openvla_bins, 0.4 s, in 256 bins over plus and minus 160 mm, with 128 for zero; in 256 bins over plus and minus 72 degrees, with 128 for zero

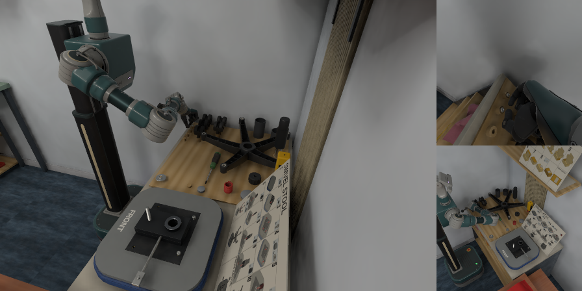R -153 -105 1321, 21 84 50, 26 -54 80, 1, tips 18 35 106, 19 59 108, 6 43 74, -10 40 66, -22 39 60. Base. Camera 1429, 2 -82 -57

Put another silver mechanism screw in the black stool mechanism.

128 129 128 128 128 128 2 128 128 128 128 128 128 128 128 128 128 128 128 128 128 128 128 128 128
